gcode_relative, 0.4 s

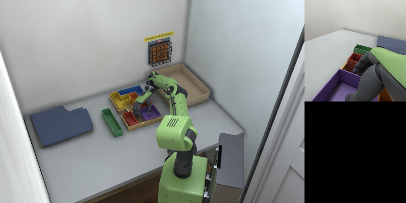R 335 -554 41, -20 44 -87, 71 68 18, 49, tips 15 15 124, 21 79 126, 4 79 125, -13 80 122. Base. Camera 21 757 1305, 15 -74 -65, -98 -22 2

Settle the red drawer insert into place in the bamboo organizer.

G91 G1 X6.6 Y12.1 Z-0.6 A1.1 B0.1 C0.8 S49.5
